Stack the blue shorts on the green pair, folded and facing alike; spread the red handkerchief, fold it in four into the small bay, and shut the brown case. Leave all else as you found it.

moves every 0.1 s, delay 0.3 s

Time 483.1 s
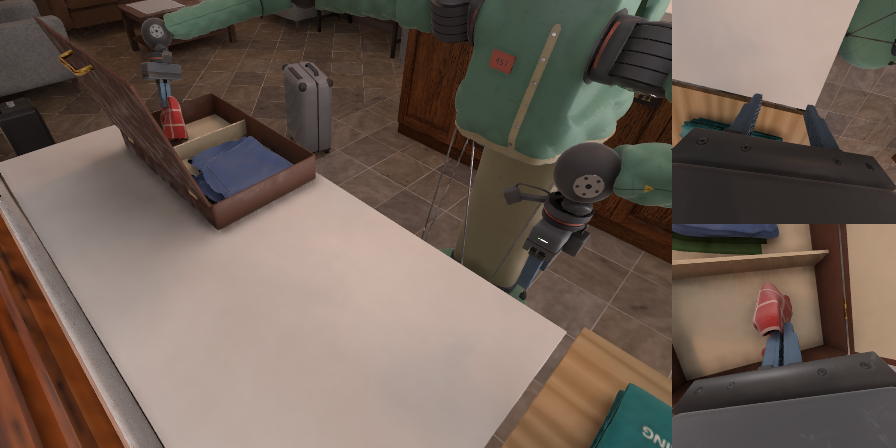C542 R365651557504589454434467432003e476580635 L590638372495600495572507569058e711555337

R501498500
hold
hold
hold
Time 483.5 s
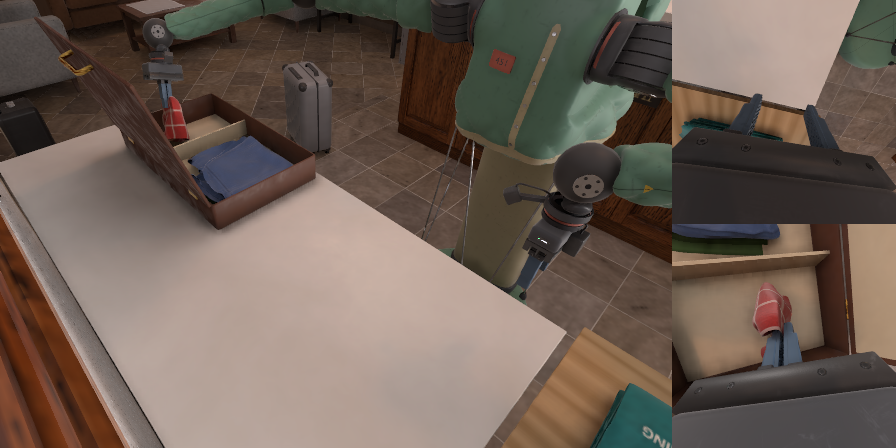C542 R365651557504589454434468432003e476580635 L590638372495600495572507569058e711555337

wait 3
R508498504499501503500
R514498507497502505500
R517498510496502506500
R516500509496501506500
R515501508496501505500
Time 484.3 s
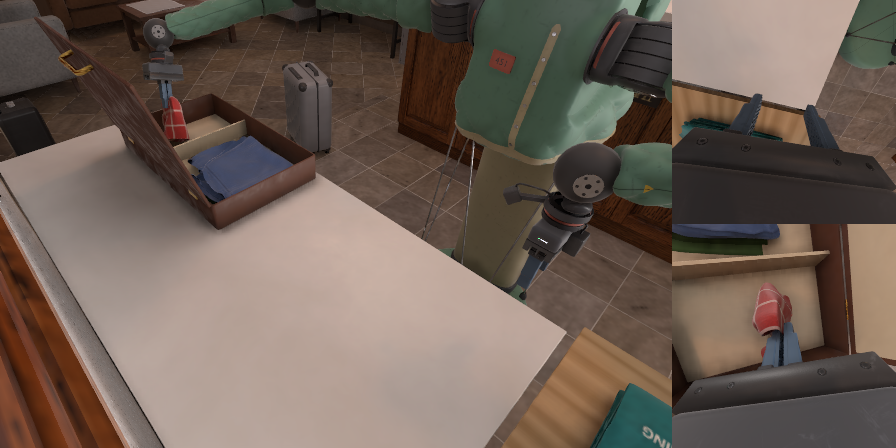C542 R366651558501588453434465433003e480578639 L589638371495600495573507568058e710555337

R514502507497502505500
R514503507498502505500
R514502506498502505500
R514502506498502505500
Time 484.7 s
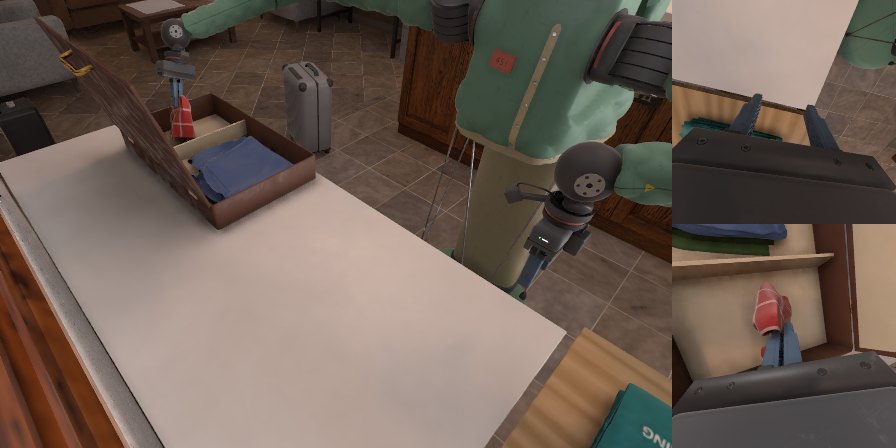C542 R372652561493585448436457436003e487574647 L590638372495600495572507569058e711555337

R514503506499502504500
R513504505500501504500
R512504504500501504500
R512506503501502504500
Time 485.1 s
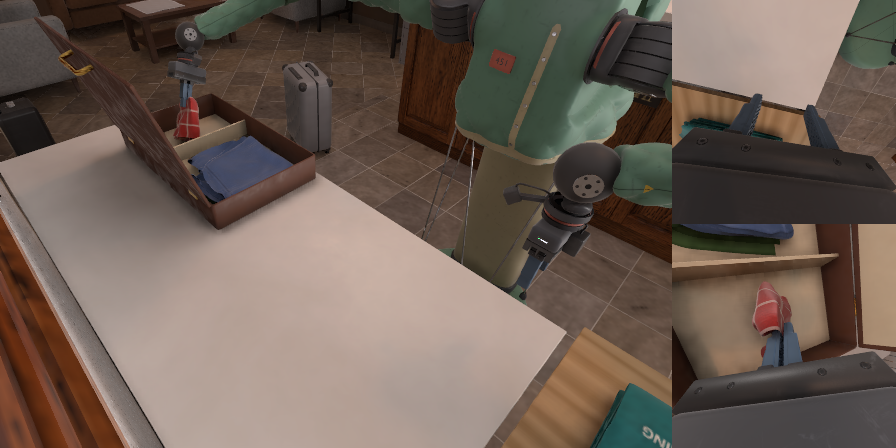C542 R378654564486583447437451440003e493571652 L590638372495600495572507569058e710555337

R512508504502502504500
R511508504503502505500
R511509503503502505500
R510510502503502505500e502502502
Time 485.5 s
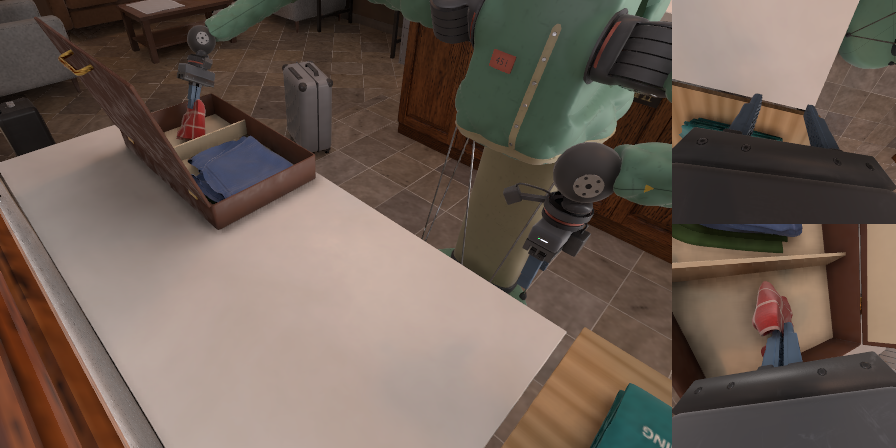C542 R382657566480583448439448441003e497568655 L590638372495600495572507569058e710555337

R509509502503502504500
R506505501502502503500
hold
hold
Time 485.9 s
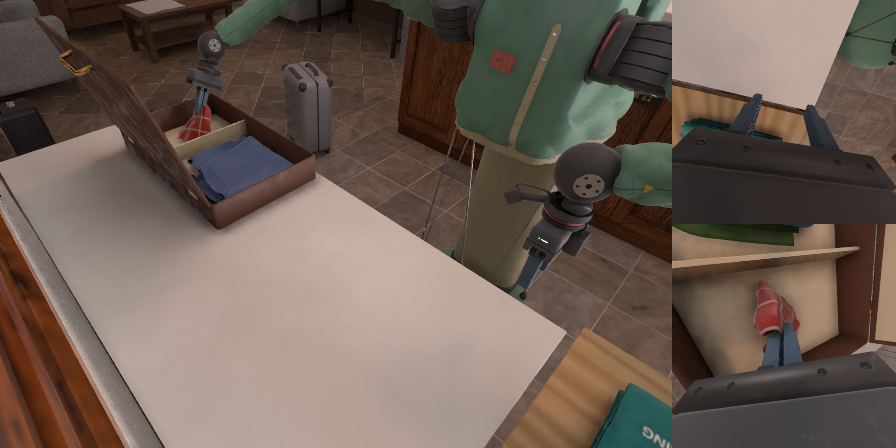C542 R386662567473584452441446440003e499567658 L590638372495600495572507569058e710555337

hold
R504502501502501501500
R506506502504501501500
R508508502505501501500
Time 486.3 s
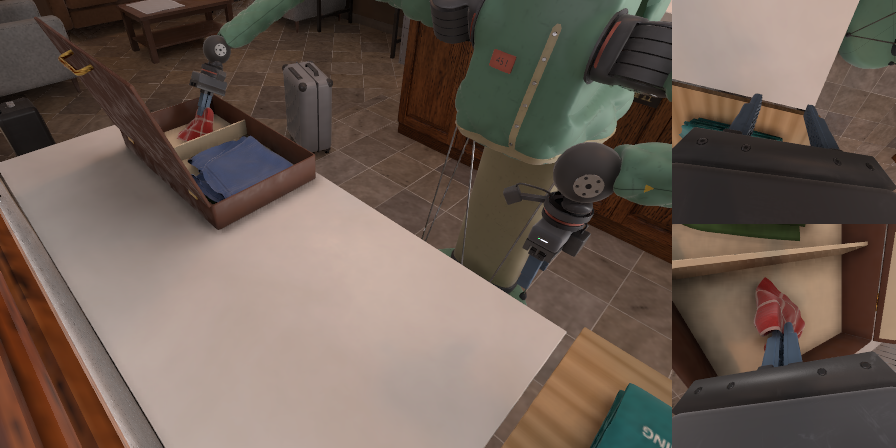C542 R387663567471584454441446440003e500567658 L590638372495600495572507569058e710555337

R507507501505502500500
R506507501505502500500
R504507500505501499500
R504507501505501499500
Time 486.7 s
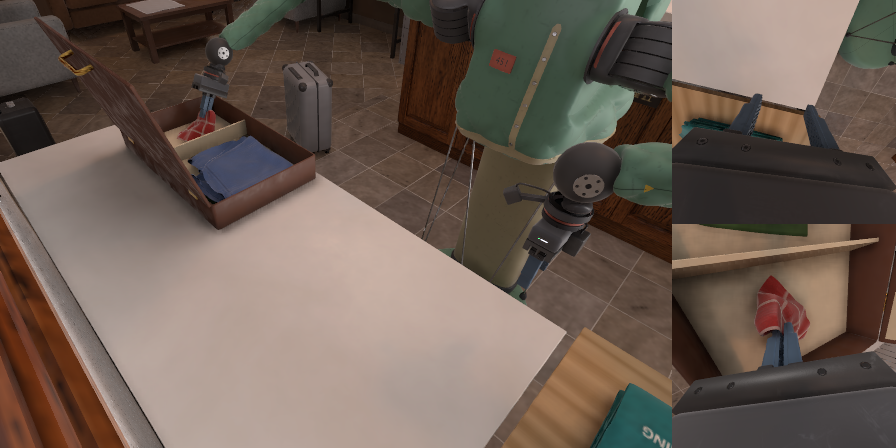C542 R389666568469586459440449438003e499566658 L590638372495600495572507569058e710555337

R503506501504501499500
R503506501504501499500
R502506500504501499500
R502505500503501499500
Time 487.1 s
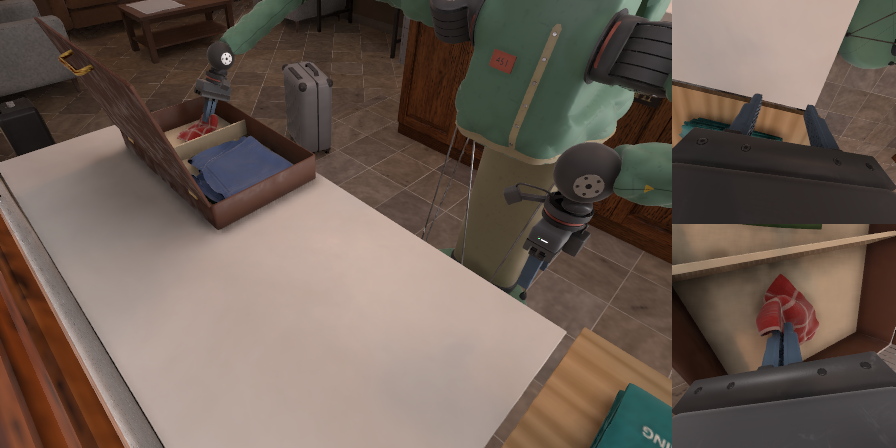C542 R390670568470589466438454436003e498566656 L590638372495600495572507569058e710555337

R502505500503501498500
R502504500504501498500
R502504500503501498500
R502502500502501499500
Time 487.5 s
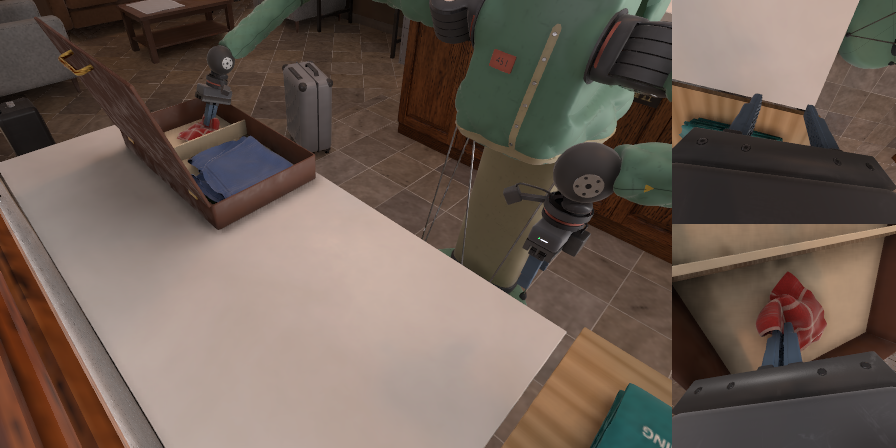C542 R391673569471591470437458435003e496568655 L590638372495600495572507569058e710555337

hold
hold
hold
R501498500500500500510
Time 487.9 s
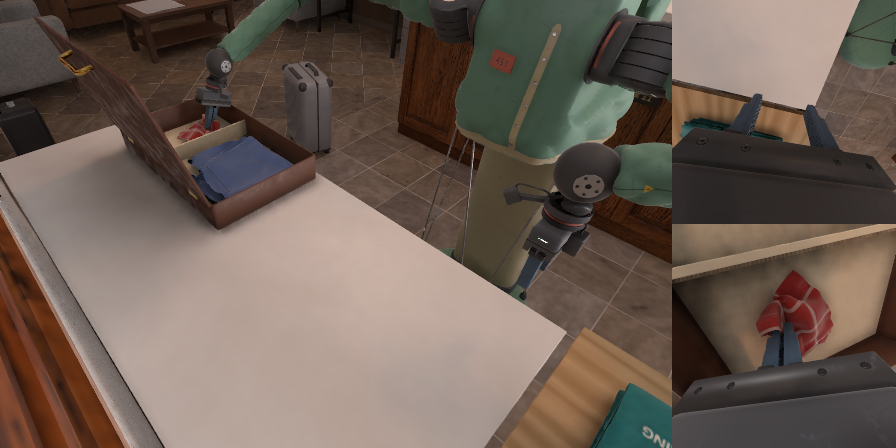C542 R391675568473593474435462434003e495568654 L590638372495600495572507569058e710555337

hold
R502498500
R502497501501500499505
R502497502
R502498502501500499500
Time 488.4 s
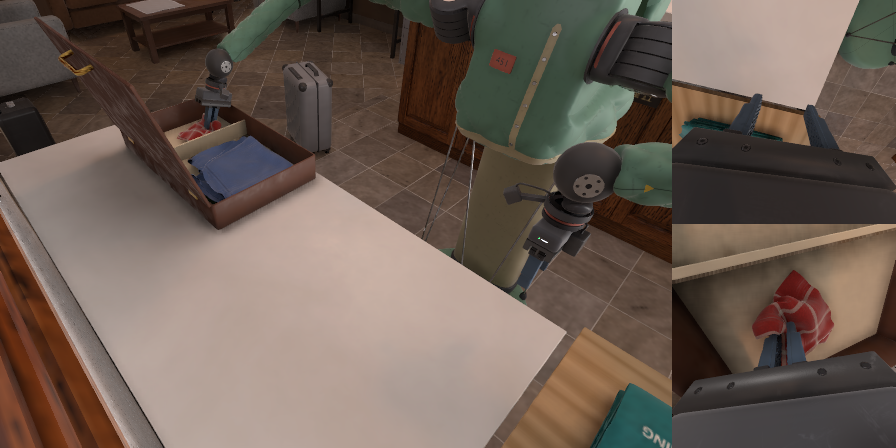C542 R391675568473593474435463434013e495568654 L590638372495600495572507569058e710555337

R503499502
R503498502501499499503
R505498503502500498500
R506498505503500497500
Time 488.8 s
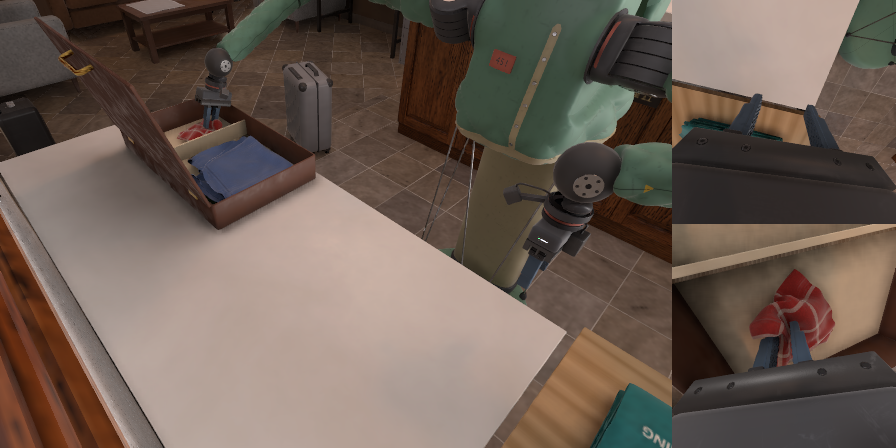C542 R391675569474593476434464434018e495568654 L590638372495600495572507569058e710555337

R509498508505500495500
R510498510506500494500
R511498510506500494500
R510498509506500494500
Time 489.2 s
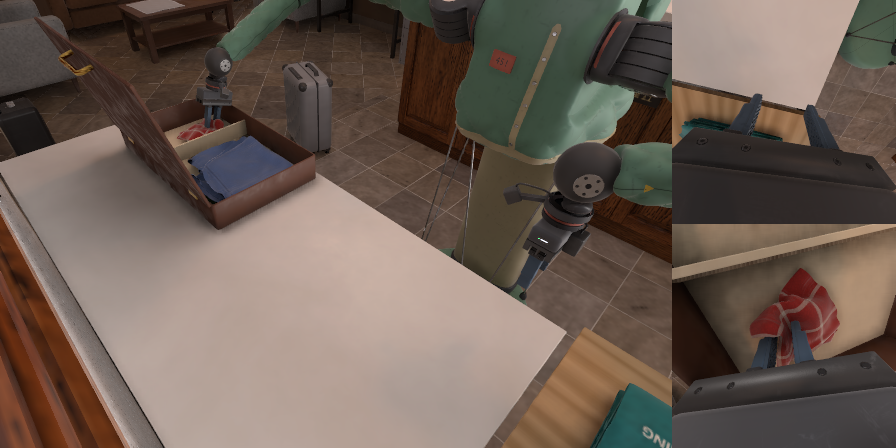C542 R393675571477595479433469432021e495568654 L590638372495600495572507569058e710555337

R509498508505500494500
R507498506505500495503
R504495503504500496500
R503490501503500497500
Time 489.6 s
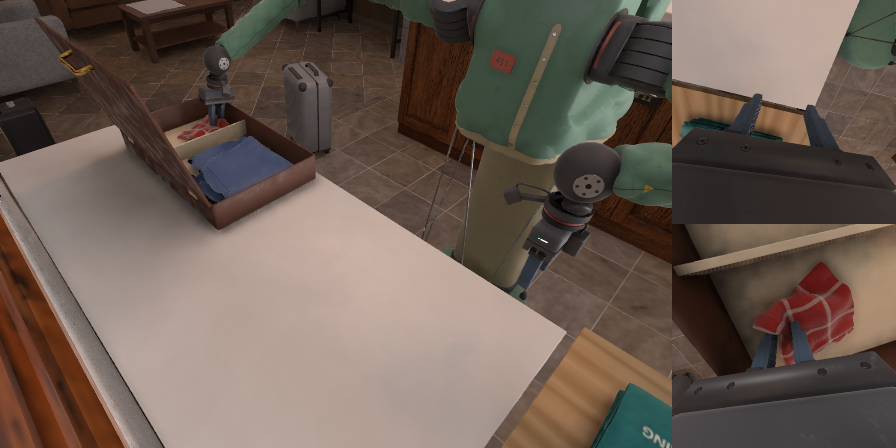C542 R397675575486598487431481430021e494568654 L590638372495600495572507569058e710555337

R502484500502500497500
R501480500502500497500
R501478500502500498500
R501478499502500498505
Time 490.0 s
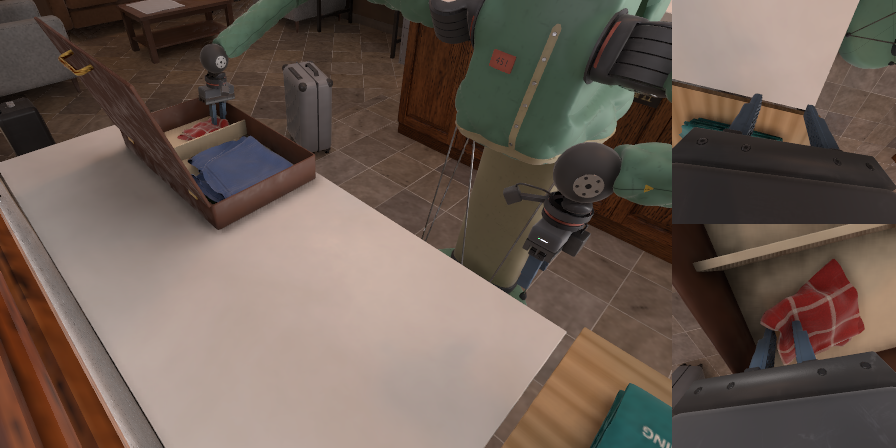C542 R398672576492599492430489429024e494568653 L590638372495600495572507569058e710555337

R499479498502500498500
R496480496502501499505
R492481493501501499500
R489481490501502499506
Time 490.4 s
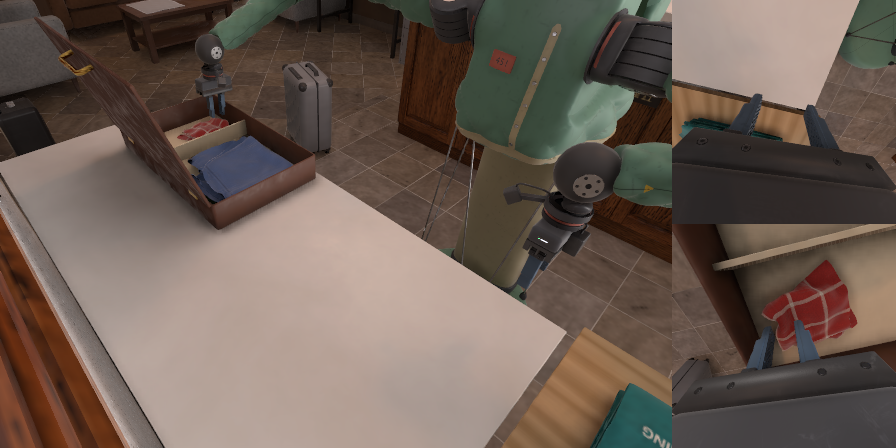C542 R398665576495600495430493429029e494568653 L590638372495600495572507569058e710555337

R487480487501502499500
R487480487501502499500
R491487491
hold
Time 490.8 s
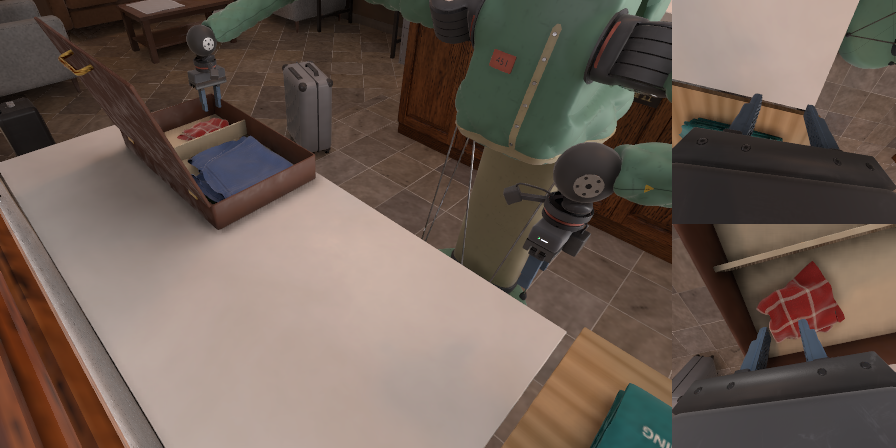C542 R393657572497600497428496431040e491570650 L590638372495600495572507569058e710555337

hold
hold
R500498503500508500500
R498499505500515500500
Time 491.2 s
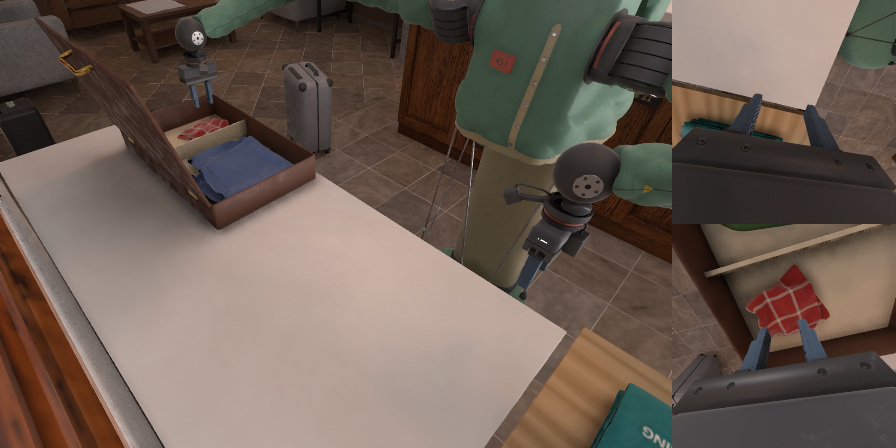C542 R390654570498600497427497431040e489571649 L590638372495600495573507569058e710555337

R498500506499519500500
R498500506499518500500
R498500507500519500500
R498500506500519499500
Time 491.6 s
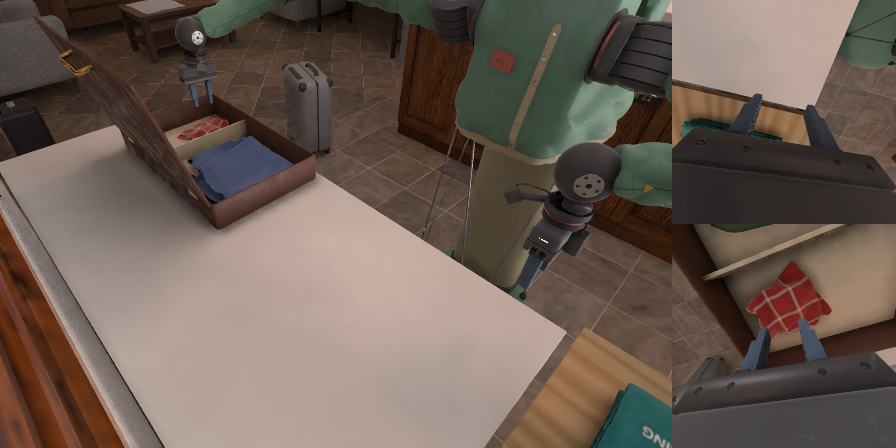C542 R390654571497600498419496442040e489571649 L590638372495600495572507569058e710555337

R499501506499518499500
R498502505499518500500
R498502506500519500500
R498502505500519500500
